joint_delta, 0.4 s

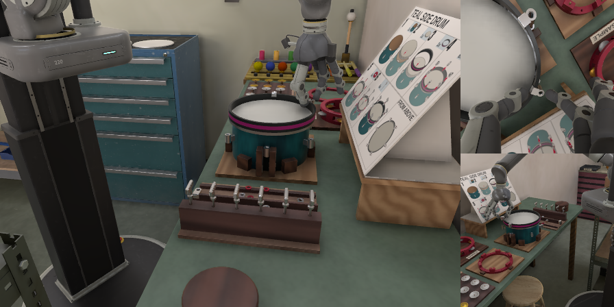R joints -39 52 12 79 -25 55 -44, 510 493 158, 1 7 -100, 13 99 7, 32, tips 0 -29 176, 30 101 173, 0 26 178, -30 100 174. Torso joints 891. Base. Camera 954 -342 468, -59 65 -47, 75 66 -2

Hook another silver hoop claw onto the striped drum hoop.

R540433514583504486462501t500500500i500521485m500501500r500521486 B500500500
